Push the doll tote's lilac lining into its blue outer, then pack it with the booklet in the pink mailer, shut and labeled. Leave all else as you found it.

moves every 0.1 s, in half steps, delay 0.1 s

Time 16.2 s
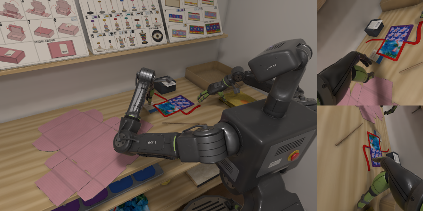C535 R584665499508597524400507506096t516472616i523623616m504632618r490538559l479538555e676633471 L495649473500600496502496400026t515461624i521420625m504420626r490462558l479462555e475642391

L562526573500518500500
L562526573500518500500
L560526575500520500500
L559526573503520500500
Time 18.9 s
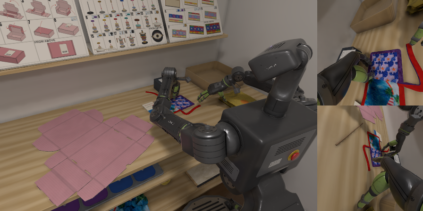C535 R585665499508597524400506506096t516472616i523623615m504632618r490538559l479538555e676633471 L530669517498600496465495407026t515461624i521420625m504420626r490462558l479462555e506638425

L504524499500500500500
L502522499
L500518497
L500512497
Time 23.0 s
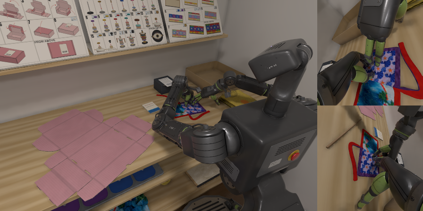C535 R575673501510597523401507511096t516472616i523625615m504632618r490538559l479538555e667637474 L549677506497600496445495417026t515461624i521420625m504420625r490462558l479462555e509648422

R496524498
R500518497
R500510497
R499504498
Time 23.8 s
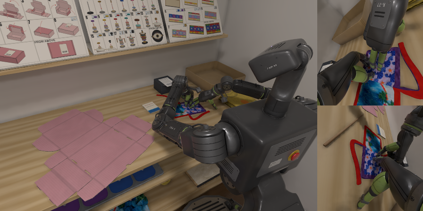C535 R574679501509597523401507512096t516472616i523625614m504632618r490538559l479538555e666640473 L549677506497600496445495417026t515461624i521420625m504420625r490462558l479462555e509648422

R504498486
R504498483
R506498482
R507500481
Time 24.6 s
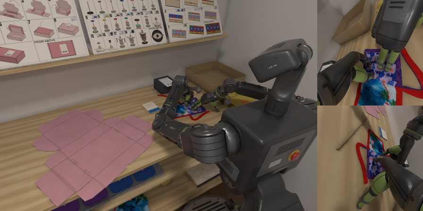C535 R576679495509597523401507512096t516472616i523625614m503632618r490538559l479538555e669641472 L549677506497600496445495417026t515461624i521420625m504420625r490462558l479462555e509648422

hold
R500500497
Ri501503498
hold
Ri501502499
R499498498494498500500
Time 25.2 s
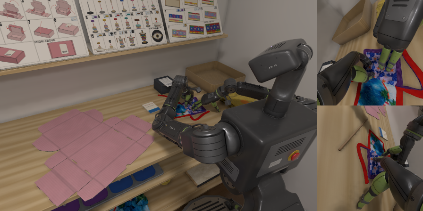C535 R577679494509597523401507512096t516472616i523626614m503632618r490538559l479538555e670641471 L549677506497600496445495417026t515461624i521420625m504420625r490462558l479462555e509648422

R498498501490500501500
R498498504480500501500
R500498506473500502500
R501500507470500502500
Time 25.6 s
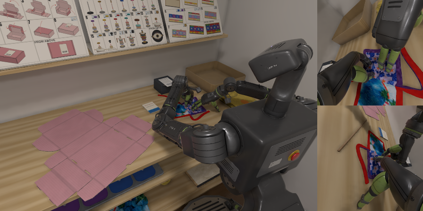C535 R576679495508599512401507511096t516472616i524626613m503632618r490538559l479538555e669640472 L549677506497600496445495417026t515461624i521420625m504420625r490462558l479462555e509648422

R499500508467500501500e488494507
R499502508467500501500
R501502507470498502500
R501504504477498501500
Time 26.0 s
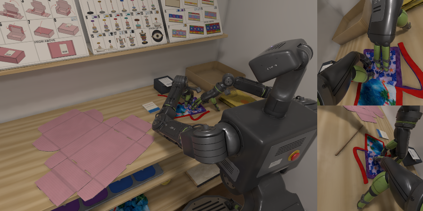C535 R576679496505599489401506509096t516472616i524626613m504633617r490538559l479538555e666640473 L549677506497600496445495417026t515461624i521420625m504420625r490462558l479462555e509648422

R500504503483500499500
hold
hold
hold
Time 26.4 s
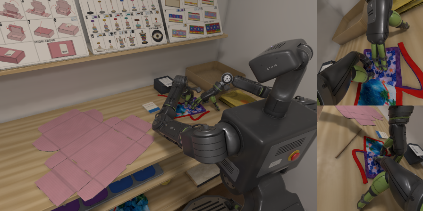C535 R576679496504598479400505508096t516472616i524626613m505633617r490538559l479538555e665640473 L549677506497600496445495417026t515461624i521421625m504420625r490462558l479462555e509648422

L497494497500502500500
L495484494500506500500
L492476491500514500500
L488474486502522499500
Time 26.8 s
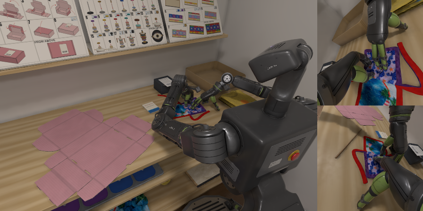C535 R576679496503598479400505508096t516472616i524626613m505633617r490538559l479538555e665640473 L548674505497600496440495420026t515461624i521420625m504420625r490462558l479462555e508647422

L481484484500528497500
L479492481500532497500
L479496481503534497500
L479498481503536497500
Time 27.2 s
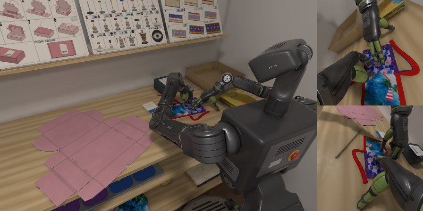C535 R576679496504598479400505508096t516472616i524626613m505633617r490538559l479538555e665640473 L544673502498600498425497434026t515461624i521420625m504420625r490462558l479462555e506646421

L479498481500536497500
L479498481500534497500
L481504484502528499500
L486510486502522499500
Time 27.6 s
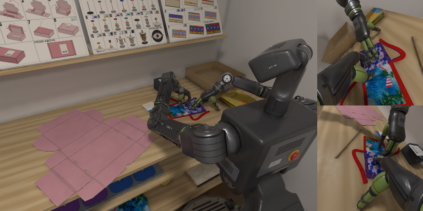C535 R576679496504598479400505508096t516472616i524626613m505633617r490538559l479538555e665640473 L540673498499600500410499457026t515461624i521420625m504420625r490462558l479462555e503645421

L492518491500514497500
L496522495500506500500
L500520497500502500500
L500512497
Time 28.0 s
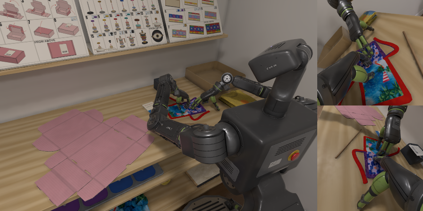C535 R576679496504598479400505508096t516472616i524626613m505633617r490538559l479538555e665640473 L539677497500600500407500464026t515461624i521420625m504420625r490462558l479462555e504646420

hold
L499506498
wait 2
Lt501498500i500511501m500511501
Li502513500m499513499
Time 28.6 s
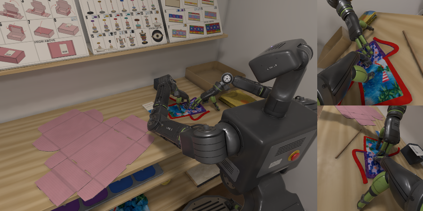C535 R576679496504598479400505508096t516472616i524626613m505634617r490538559l479538555e665640473 L539677497501600501407501464024t515461624i521422626m504422625r490462558l479462555e504646420

Li501518497m500516496
Li500518496m500516494
Li499517494m501515494
Li498516493m501513495
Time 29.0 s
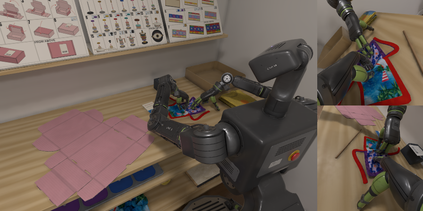C535 R576679496504598479400505508096t516472616i524626613m505634617r490538559l479538555e665640473 L539677497501600500407501464002t516458624i522442623m504441621r490462558l479462555e504646420

Li498516492m501512495
Li499515492m501510496
Li500515492m500507497
hold
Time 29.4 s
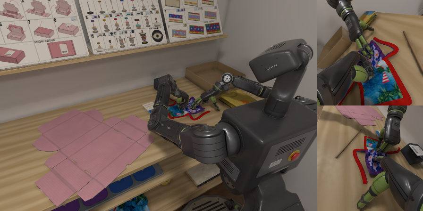C535 R576679496504598479400506508096t516472616i524626613m505634617r490538559l479538555e665640473 L539677498500600501407501464000t515463625i522451619m506453616r490462558l479462555e504646420

Lt500496499
hold
Li499509494
hold
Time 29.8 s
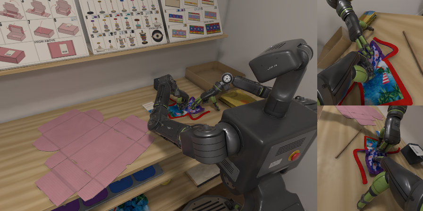C535 R576679496504598479400506508096t516472616i524626613m505634617r490538559l479538555e665640473 L539677497500600500407500464000t514464625i521453617m504456615r490462558l479462555e504646421

L495504497
L495498497
L495490497
L497480497
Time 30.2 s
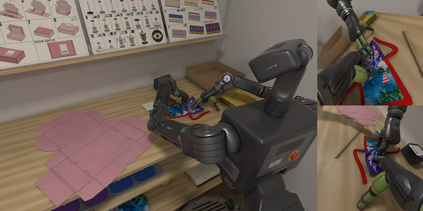C535 R576679496504598479400505508096t516472616i524626613m505634617r490538559l479538555e665640473 L539677497500600500407500464000t514466625i520455616m504456615r490462558l479462555e504646420

L500474497
L500474497
L499480498
L499486498
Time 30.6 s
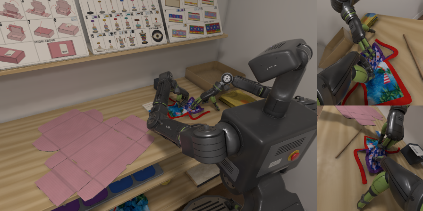C535 R576679496504598479400506508096t516472616i524626613m505634617r490538559l479538555e665640473 L538672497500600500407500464000t514466626i520456616m505457615r490462558l479462555e503644421

hold
hold
hold
Lt505476491i500509493
hold
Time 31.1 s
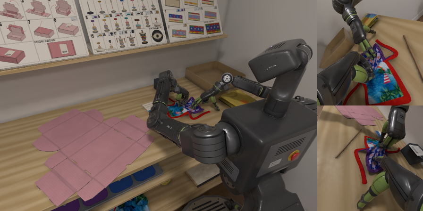C535 R576679496504598479400506508096t516472616i524627613m505634617r490538559l479538555e665640473 L538671497500600500407500464000t514466626i520456616m505457615r490462558l479462555e503644421

hold
Li499510492
hold
Lt504478491i499511491
hold
hold
Li499512490
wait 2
R499500498 L497494497502500499500
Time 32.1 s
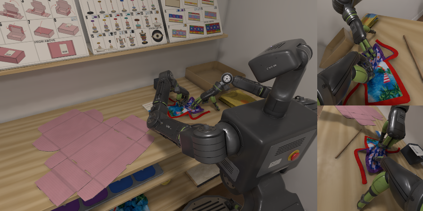C535 R576679496504598479400506508096t516472616i524626613m505634617r490538559l479538555e665640473 L539671497500600500407500464000t515463624i521454614m504456615r490462558l479462555e503644421

R499496498 L495492497502500496500
R494492500500498497500 L491488495502500493500i499513490e488496495
R490488501 L489486493504500492500
R485488497500498497500 L491488495505500493500
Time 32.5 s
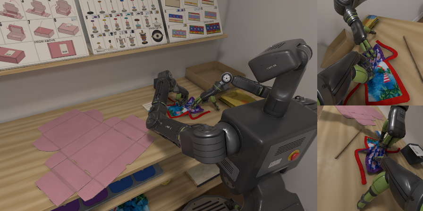C535 R576678496504598479400506508096t516472616i524627613m504633618r490538559l479538555e664640474 L538670497503600501407503464000t515463624i521454614m504456615r490462558l479462555e502643421

R478492492 L496492495502500496500
R472496492
R474498493
R475500492
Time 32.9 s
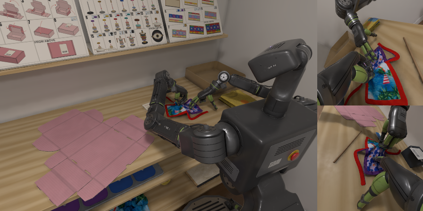C535 R571677496506598479401507507096t516472616i524627613m504632618r490538559l479538555e660640475 L537668497506600503407507464000t515463624i521454614m504456615r490462558l479462555e500644419

R478502492
R484506493
R492510496
R495512497
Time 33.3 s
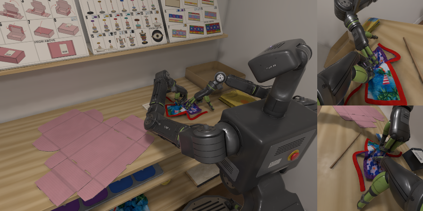C535 R567678495506598479401508507096t516472616i524626613m504632618r490538559l479538555e656640476 L537668497506600503407507464000t515463624i521454614m504456615r490462558l479462555e500644419

R497512497
hold
Rm498495503
Rm497493505
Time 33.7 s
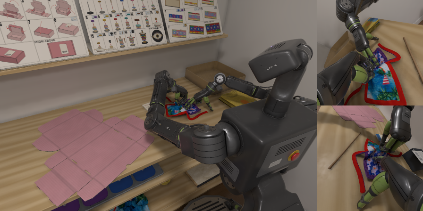C535 R566679495504598479400506507096t516472616i524626613m505634617r490538559l479538555e656641475 L537668496506600503407507464000t515463624i521454614m504456615r490462558l479462555e500644420

Rm497491506 L499498498
Rm496489507
Rm496489507 L493498498500502497500
Rm496489506 L486498496502502496500
Rm496489505 L476498494502502493500
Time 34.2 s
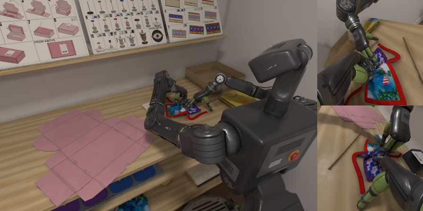C535 R565678495503598480400504507096t516472616i524626613m504632620r490538559l479538555e656642475 L536668496508600503407508464000t515463624i521454614m504456615r490462558l479462555e500644419

Rm496493502 L469500492504504489500
Rm497496500 L467504491504504489500
Rm498497500 L468506490504504489500
L469508492505504491500
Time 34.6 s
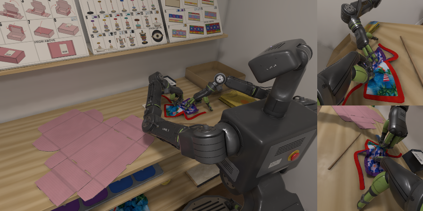C535 R565679494503598479400505506096t516472616i524627613m503632617r490538559l479538555e656642475 L530669495515599505407516467000t515463624i521454614m504456615r490462558l479462555e497645416

Rm500497502 L471512493504504492500
Rm500498502 L474516493502504490500
Rm500498502 L476514494502502490500
L482510494502502493500
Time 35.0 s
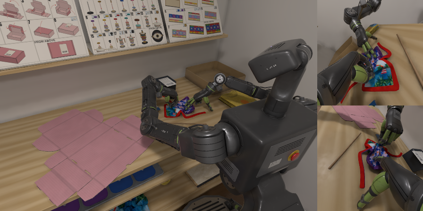C535 R566679494504598479400505507096t516472616i524627613m504633616r490538559l479538555e656642475 L524672494522597507407523470000t515463624i521454614m504456615r490462558l479462555e496646415

Rm499495505 L488506495
Rm498492507 L492502496
Rm497490508
Rm496485509
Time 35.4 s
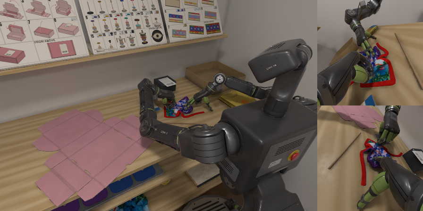C535 R566679494504598479400505507096t516472616i524627613m505636617r490538559l479538555e656642475 L522674493525597508408526471000t515463624i521453614m504456615r490462558l479462555e496647414

Rm495486507
Rm494490505
Rm495493503
Rm495495501 L499498498
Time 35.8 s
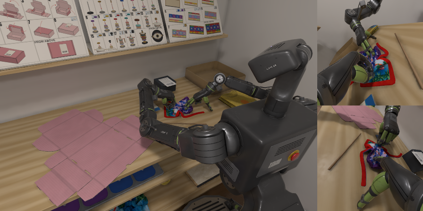C535 R565679494503598480400505506096t516472616i524627613m503633618r490538559l479538555e656642475 L522673493525597508408526471000t515463624i521453614m504456615r490462558l479462555e496647414

Rm496497500 L499500498
Rm498495501 L497504500500502500500
Rm499491504 L496510501500504500500
Rm500487507 L496514501500504500500
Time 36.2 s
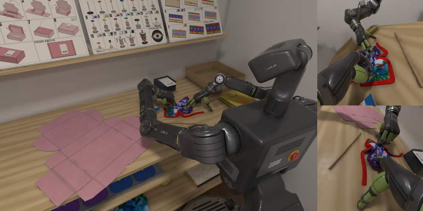C535 R565679494504598479400505506096t516472616i524627613m503635615r490538559l479538555e656642475 L521674493525597507408526472000t515463624i521453614m504456615r490462558l479462555e496647414

R504502499m500487508 L497512500500504500500
R504500499m501489508 L499508498
R503496497m501491507
R500490497m500490507
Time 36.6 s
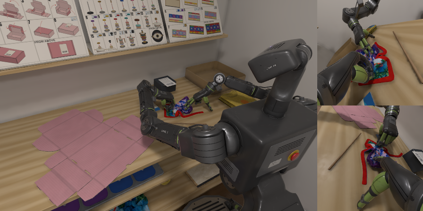C535 R565679494504598479400506506096t516472616i524627613m505633618r490538559l479538555e655641476 L521677494526596507407526474000t515462624i521453614m504456615r490462558l479462555e497646416

R496486498m499494504 Li499513490
R492484499m499499500
R486484499m499502498
R481484495 Li499513490
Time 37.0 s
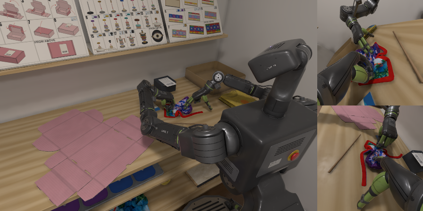C535 R563676494506598479400507506096t516472616i524627613m505631619r490538559l479538555e652640477 L521677494525597507407526474000t515462624i521453614m504456615r490462558l479462555e497646416

R482480494
R489478496m500501499
R495472497
R499466498
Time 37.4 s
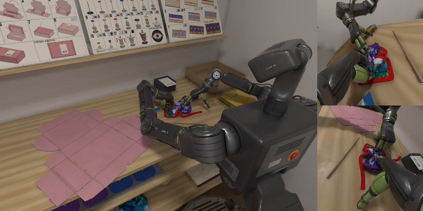C535 R560672493506598479401508507096t516472616i524627613m504631619r490538559l479538555e650639477 L521677494525597507407526474000t515462624i521453614m504456615r490462558l479462555e497646416

R502464499
R503466500
R503472500
R502482499
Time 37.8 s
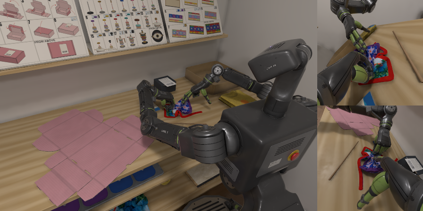C535 R560665494506598479401507507096t516472616i524627613m504632618r490538559l479538555e649635479 L521677494525597507407526474000t515462624i521453614m504456615r490462558l479462555e497646416

R502490499
hold
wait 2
R500498497
R502498499501498502500
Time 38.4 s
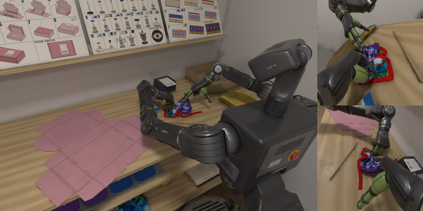C535 R561664494506598479401507507096t516472616i524627613m504632618r490538559l479538555e649635479 L521677494525597507407526474000t515462624i521453614m504456615r490462558l479462555e497646416

R507498502503496503500
R515498506505494506500
R527500511511488509500e532502494 Li499513490
R538504515513484512500e542504491
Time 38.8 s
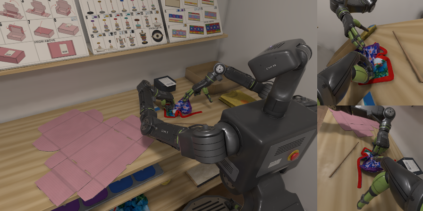C535 R564664496502599484400503501096t516472616i524627613m504632618r490538559l479538555e653635478 L521677494525597507407526474000t515462624i521453614m504456615r490462558l479462555e497646416

R547510518514482514500
R551512520514482517500
R550514518514482517500
R544514518512484514500
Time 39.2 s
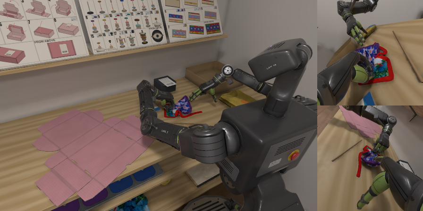C535 R574666500492599494401491487096t516472616i524627613m504632618r490538559l479538555e665638474 L521677494525597507407526474000t515462624i521453614m504456615r490462558l479462555e497646416

R532510513508488509500
R519506507505492506500
hold
R502498499
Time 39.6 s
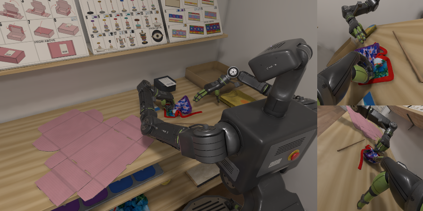C535 R579668503487599497403486480096t516472616i524627613m504632618r490538559l479538555e669640472 L521677494525597507407526474000t515462624i521453614m504456615r490462558l479462555e497646416

hold
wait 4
R497498497
hold
hold
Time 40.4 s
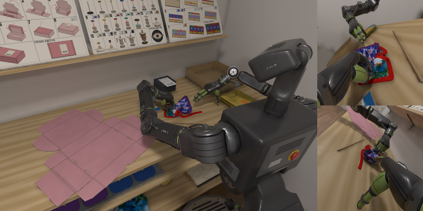C535 R578668503487599497403486481096t516472616i524627613m504632618r490538559l479538555e669640472 L521677494525597507407526474000t515462624i521453614m504456615r490462558l479462555e497646416

Rt507499500i501504497m500497502r500497504l502498503
Rt520498498i502506495m500486506r500500509l501500508
Rt520497497i502506494r500500510l501501508
Rt520496495i501507494m500489503r499501510l499501509
Rt520499494i501509491m500495501r498502510l498501509
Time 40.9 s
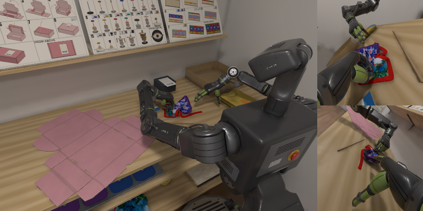C535 R578668503487599497403486481096t534472616i525632609m504620623r490537567l479537562e669640472 L521677494525597507407526474000t515462624i521453614m504456615r490462558l479462555e497646416

Rt520499493m500497500r498503511l498502509
Rt517498492i500504496r499504511l499504509
Rt515500493i500505495r500505510l500505509
Rt515502492r500506510l500506508
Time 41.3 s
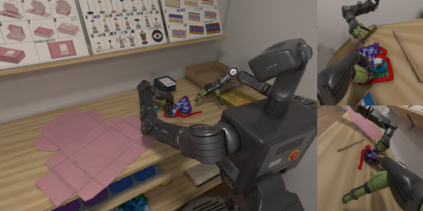C535 R578668503487599497403486481096t558472608i526639603m504615624r488539581l477539573e669640472 L521677494525597507407526474000t515462624i521453614m504456615r490462558l479462555e497646416

Rt515502492i500501499r500507510l500507508
Rt515503491i500498501r500508510l500507508
Rt513503491i500498502r500509509l500508507
Rt507501495r501496503l501498502
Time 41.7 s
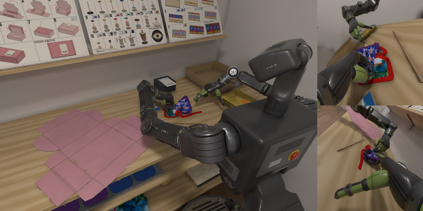C535 R578668503487599497403486481096t580476597i526641600m504615624r488549596l476548586e669640472 L521677494525597507407526474000t515462624i521453614m504456615r490462558l479462555e497646416

Rt513504489r500500504l501498503
Rt512503489r500512508l500505505
Rt512502487r499512508l500508506
Rt511504486r501513507l500511506
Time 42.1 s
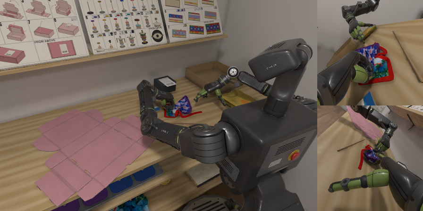C535 R578668503487599497403486481096t594480587i526640601m504615624r488552602l477549590e669640472 L521677494525597507407526474000t515462624i521453614m504456615r490462558l479462555e497646416

Rt512505484r500514506l499512505
Rt510505485r500515505l498512504
Rt508505487r499515504l498513503
Rt508506486r499516503l498513502
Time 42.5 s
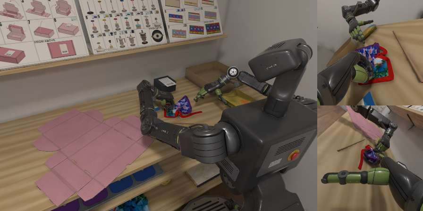C535 R578668503487599497403487481096t610488567i526640601m504615624r488574612l475566598e669640472 L521677494525597507407526474000t515462624i521453614m504456615r490462558l479462555e497646416

Rt507506487r499516502l498513501
Rt506506485r499517500l497514500
Rt505504481r499517499l497514499
Rt504504480r499517497l497514498
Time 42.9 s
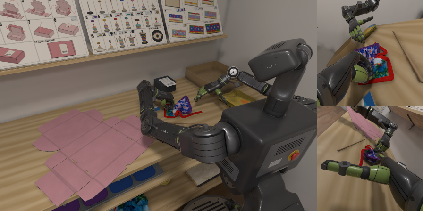C535 R578668503487599497403487481096t618499554i526640601m504615624r487592615l472582600e669640472 L521677494525597507407526474000t515462624i521453614m504456615r490462558l479462555e497646416

Rt501501494r501499503l500500503
Rt501503493r501497504l503496504
Rr500507500l503497504
Rr498517495l497513496
